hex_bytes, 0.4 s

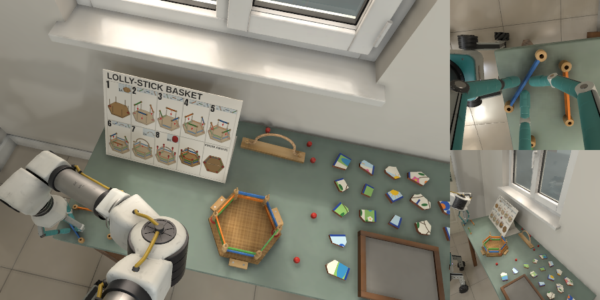R -398 950 239, 0 100 0, 75 0 67, 15, tips 0 -15 199, 12 7 200, -11 6 200. Base. Camera 972, 5 88 47, 100 -6 0

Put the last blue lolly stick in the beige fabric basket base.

803805832800800800FFF8008408007C07D18008407CF800800800800
